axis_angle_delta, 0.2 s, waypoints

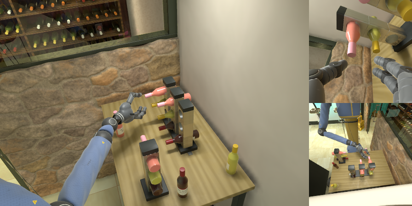R 875 211 210, 74 65 -17, 1 -26 -97, 60, tips 0 -42 176, 15 41 178, -15 41 178. Base. Camera 688 -831 1010, 20 77 -61, 95 -31 -8

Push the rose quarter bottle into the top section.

position: 0.1 -0.4 -1.4; rotation: -0.98 0.16 0.14 0.1; gripper: 6.1; thumb: 0.0 0.0 0.0; index: 0.0 0.0 0.0; middle: 0.0 0.0 0.0
base: 0.0 -0.1 0.0
